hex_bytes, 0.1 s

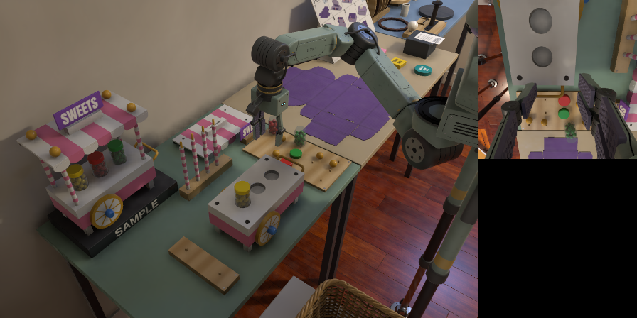R 61 707 902, 0 100 1, -77 0 63, 54. Base. Camera 936, -2 66 75, 100 3 0

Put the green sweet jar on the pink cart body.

6B783E84780780F8018DB800800800
